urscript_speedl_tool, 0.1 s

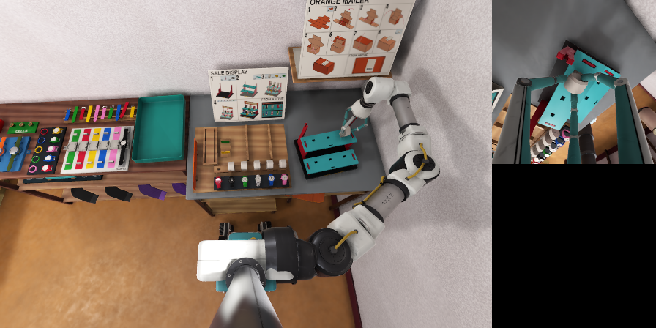R 496 988 568, -2 100 -3, 20 -3 -98, 33, tips 0 -22 199, 21 11 199, -20 12 199. Base. Camera 1154, -1 93 36, 100 1 0

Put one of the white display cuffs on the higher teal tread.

speedl(in_tool([0.000, 0.000, 0.000, 0.00, 0.00, 0.00]), a=5)
rq_move(244)
set_thumb([0.000, 0.000, 0.000])
set_index([0.000, 0.000, 0.000])
set_middle([0.000, 0.000, 0.000])
set_base([0.000, 0.000, 0.00])
